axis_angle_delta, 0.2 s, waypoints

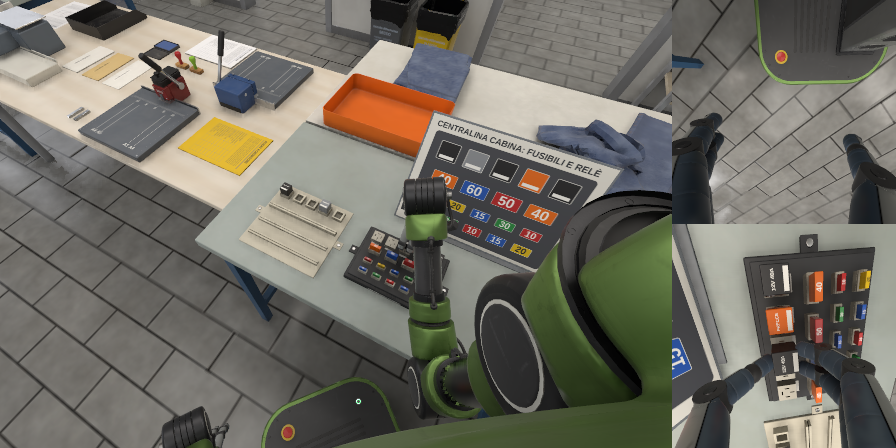R 412 -348 881, -6 7 -100, -65 76 10, 22, tips 0 -18 144, 12 21 146, -12 21 146. L 129 253 630, 4 2 -100, -99 11 -4, 126, tips 0 75 145, 12 -74 147, -12 -74 147. Base. Head -21 56. Camera 97 -25 1566, 52 -20 -83, -35 -94 0

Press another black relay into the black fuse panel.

right position: 0.1 0.0 -0.5; rotation: -0.99 0.17 0.01 0.1; gripper: 0.6; thumb: 0.0 2.5 -1.2; index: 0.0 -2.3 -0.9; middle: 0.0 -2.2 -0.8
left position: 0.0 0.0 0.0; rotation: 0.48 -0.63 -0.61 0.2
base: 0.0 0.0 0.0
head: -0.1 0.0
